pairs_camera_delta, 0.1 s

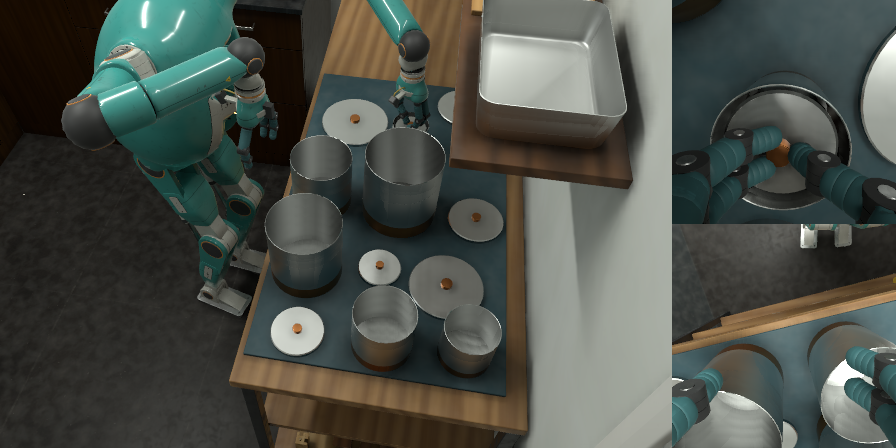R -168 -166 1312, 0 61 79, 36 -74 57, 82, tips 0 -50 146, 12 49 147, -12 49 147. L 196 -271 1602, 5 62 78, -70 -54 47, 5, tips 0 11 145, 12 -10 146, -12 -13 147. Base. Camera 2051, 0 -61 -79

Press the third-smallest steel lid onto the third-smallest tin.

R: position x=+0 y=+0 z=+0 grip=+1 thumb thumb_x=+0 thumb_y=-1 thumb_z=+0 index index_x=+0 index_y=+0 index_z=+0 middle middle_x=+0 middle_y=+0 middle_z=+0 | L: position x=+0 y=+3 z=+4 rotation rx=+0.0 ry=+0.1 rz=+0.0 grip=-5 thumb thumb_x=+0 thumb_y=-13 thumb_z=-6 index index_x=+0 index_y=+10 index_z=-4 middle middle_x=+0 middle_y=+13 middle_z=-6 | base forward=+0 left=+0 turn_left=+0.0
